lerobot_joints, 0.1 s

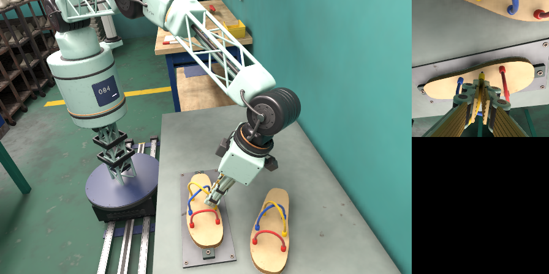R joints 9 76 45 -14 83 154, 941 -230 864, -42 -17 -89, 36 -93 0, 5. Torso joints 227. Base. Camera 1294 -630 1465, -54 61 -59, 79 61 -9
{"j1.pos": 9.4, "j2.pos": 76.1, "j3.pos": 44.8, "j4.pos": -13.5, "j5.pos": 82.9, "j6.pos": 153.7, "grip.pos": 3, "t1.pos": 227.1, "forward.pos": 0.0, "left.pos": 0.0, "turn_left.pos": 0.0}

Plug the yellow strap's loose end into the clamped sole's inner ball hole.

{"j1.pos": 9.4, "j2.pos": 76.3, "j3.pos": 45.1, "j4.pos": -13.5, "j5.pos": 82.2, "j6.pos": 153.8, "grip.pos": 0, "t1.pos": 227.1, "forward.pos": 0.0, "left.pos": 0.0, "turn_left.pos": 0.0}
